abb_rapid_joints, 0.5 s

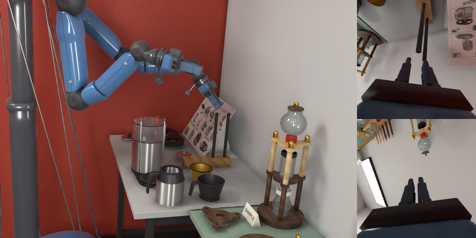R joints 30 -1 137 0 -58 0, 509 -463 545, 85 -49 -21, 50 87 0, 13. L joints -20 41 52 7 -54 -12, 756 -54 310, 56 -31 -77, 49 87 0, 30. Torso joints 845. Base. Camera 54 -1849 781, 26 92 -28, 96 -26 7
T_ROB_R: MoveAbsJ [30.0,-0.8,137.5,0.1,-58.5,-0.2], vmax, fine, tool0;
T_ROB_R: g_MoveTo 12.7;
T_ROB_L: MoveAbsJ [-19.9,41.1,52.1,7.5,-53.9,-11.9], vmax, fine, tool0;
T_ROB_L: g_MoveTo 29.6;
Set_torso [845.0];
Set_base [0.0,0.0,0.0];

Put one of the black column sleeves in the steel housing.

T_ROB_R: MoveAbsJ [30.0,-0.8,137.3,0.1,-58.3,-0.3], vmax, fine, tool0;
T_ROB_L: MoveAbsJ [-19.9,41.3,50.4,7.6,-52.4,-12.2], vmax, fine, tool0;
Set_base [0.1,0.0,0.0];
